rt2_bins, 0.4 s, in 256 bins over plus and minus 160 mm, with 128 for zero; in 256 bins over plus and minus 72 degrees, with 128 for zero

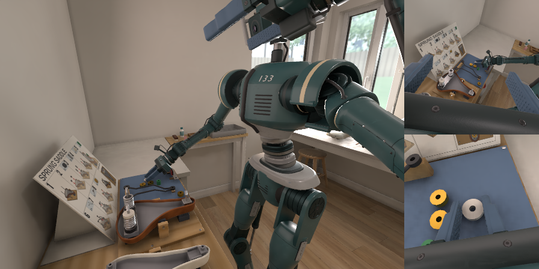R 475 -342 17, 82 2 -57, 3 -100 0, 31. L 348 245 549, 37 -87 -32, -92 -38 -3, 110. Base. Camera 538 553 480, -36 -89 -28, -92 38 -2

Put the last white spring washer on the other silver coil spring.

0 130 136 141 128 128 128 209 128 128 128 128 128 128 0 128 128 128
